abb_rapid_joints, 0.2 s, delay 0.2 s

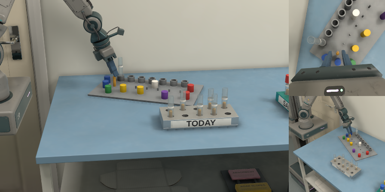R joints -52 29 -27 121 35 15 -19, 500 235 920, 32 11 -94, 30 -95 -1, 32. Torso joints 532. Base. Camera 501 -1449 1492, 7 92 -38, 100 -8 -1
MoveAbsJ [-51.9,29.1,-26.6,121.0,34.9,15.4,-19.4], vmax, fine, tool0;
g_MoveTo 31.9;
Set_torso [532.0];
Set_base [0.0,0.0,0.0];

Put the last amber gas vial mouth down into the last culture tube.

MoveAbsJ [-47.8,31.2,-21.9,121.3,37.0,12.0,-21.9], vmax, fine, tool0;
Set_base [0.1,0.0,0.0];
